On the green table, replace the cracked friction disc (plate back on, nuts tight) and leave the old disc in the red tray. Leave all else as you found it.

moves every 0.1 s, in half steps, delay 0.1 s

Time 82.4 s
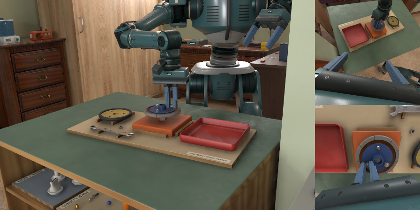C517 R508578503500600500402500518012e468523567 L580532521444580478464500593110e673525551

R500498500497388499500
R500498500500388500500
R500498500500388500500
R500498500498386501500
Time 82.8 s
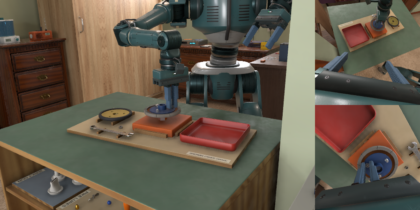C517 R508578503500600500420500439012e467520566 L580532521444580478464501593110e673525551

R500498500498388501500
R500498500499388498500
R500498500499388498500
R500498500498388501500
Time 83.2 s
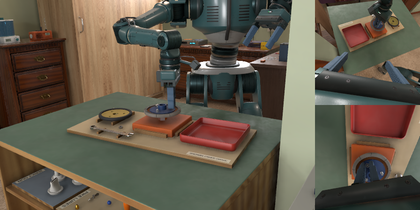C517 R508578503500600500492500400012e466518566 L580532521444580478464501593110e673525551

R500498500498394501500
R500498500500434500500
R500498500500476500500
hold
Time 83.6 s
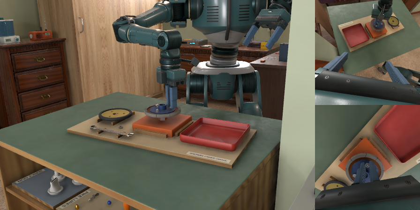C517 R508578503500600500550500413012e466517566 L580532521444580478464500593110e673525551

hold
R500498500500500500510
R500498500500500500506
hold
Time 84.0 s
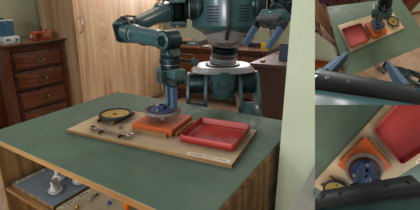C517 R508578503500600500551500414020e466517566 L580532521444580478464501593110e673525551

hold
R500500500500502500500
R500488500500508500500
R500476500500520500500
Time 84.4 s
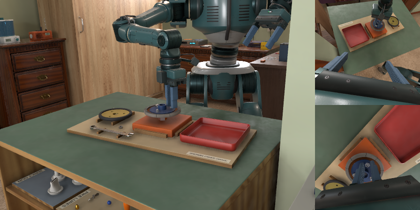C517 R508577503500600500550500413018e466517566 L580532521444580478464501593110e673525551

R500482500500556500500
R501494502502590499500
R500500500502604499500
R500500500500608500500
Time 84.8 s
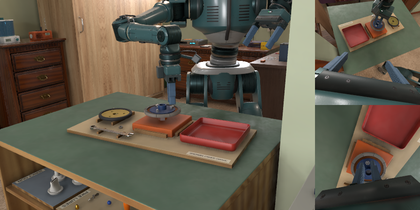C517 R508574503500600500503500400018e466516566 L580532521444580478464501593110e673525551

R500500500500608500500
R500500500500608500500
R500500500503608501500
R500500500502608499500
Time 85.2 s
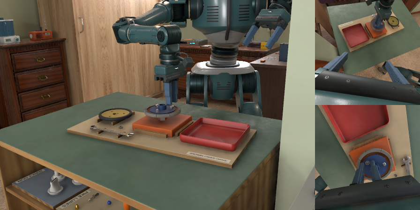C517 R508574503500600500430500429018e466518566 L580532521444580478464501593110e673525551

R500500500500608500500
R500500500501608502500
R501502502503608501500
R500502500500608500500
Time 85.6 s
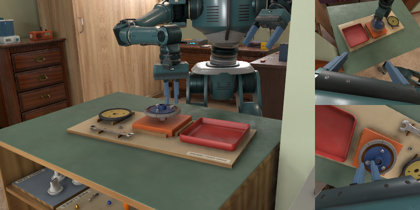C517 R508574503500600500400500501018e467520566 L580532521444580478464501593110e673525551

R500500500500610500500
R500500500500610500500
R500500500500608500500
R500500500502608499500
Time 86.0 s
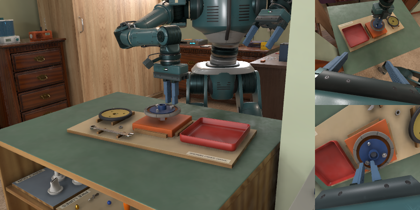C517 R508574503500600500432500574018e467523567 L580532521444580478464501593110e673525551

R500500500502608499500
R500500500503608501500
R500500500501608502500
R498504501501602502500
